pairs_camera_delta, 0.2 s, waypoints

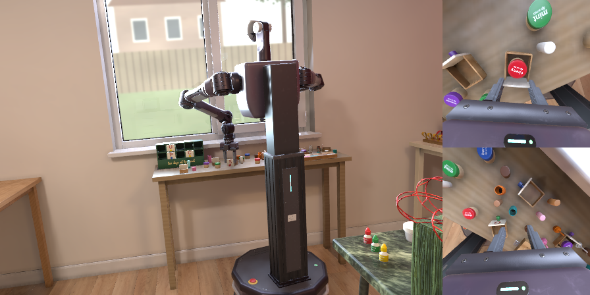R 343 -42 2143, 7 98 18, 67 -18 72, 46. L 56 86 2050, 7 98 17, 88 2 -47, 51. Base. Camera 481, -7 -98 -17

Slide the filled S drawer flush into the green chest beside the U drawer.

R: position x=+0 y=+0 z=+0 | L: position x=-2 y=-17 z=-3 grip=-8 | base forward=+0 left=+0 turn_left=+0.0
